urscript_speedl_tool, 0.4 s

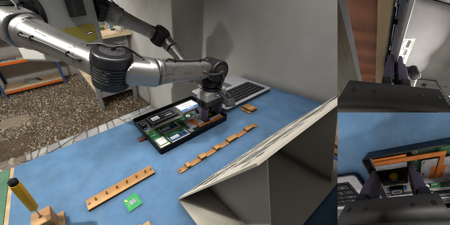R 136 384 581, 0 100 0, -83 0 -56, 58. L 218 394 876, 55 0 -83, 0 -100 0, 5. Base. Camera 406, -4 54 84, 100 7 0

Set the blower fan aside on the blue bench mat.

speedl(in_tool([0.000, 0.000, 0.001, 0.01, 0.01, 0.00]), a=5) # right
rq_move(133) # right
speedl(in_tool([0.000, 0.000, 0.000, 0.00, 0.00, 0.00]), a=5) # left
rq_move(255) # left
set_base([0.000, 0.000, 0.000])
